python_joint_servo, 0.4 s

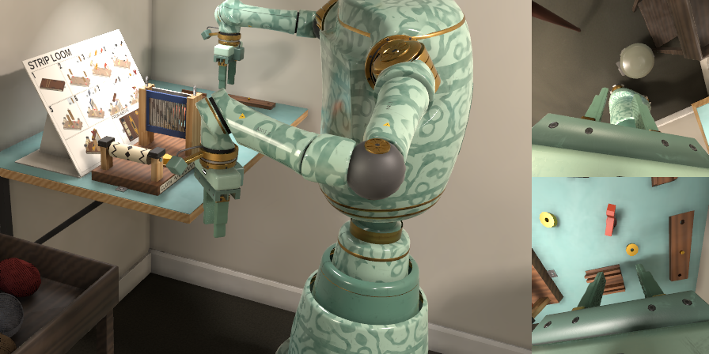R joints -34 68 47 94 112 -114 -125, 303 -624 104, 0 1 -100, -50 -87 -1, 55. L joints 65 66 -60 116 116 -116 100, 431 325 125, 0 0 -100, 26 -97 1, 43. Torso joints 290. Base. Camera 568 1489 741, -17 -90 -40, -98 16 7
right.servo_j([-0.598, 1.192, 0.828, 1.645, 1.962, -1.982, -2.173])
right.gripper.move(0.055)
left.servo_j([1.140, 1.145, -1.047, 2.030, 2.022, -2.017, 1.742])
left.gripper.move(0.043)
torso.move(0.290)
base.move(0.000, 0.000, 0.000)

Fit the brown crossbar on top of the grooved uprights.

right.servo_j([-0.500, 1.122, 0.823, 1.322, 1.831, -1.931, -2.553])
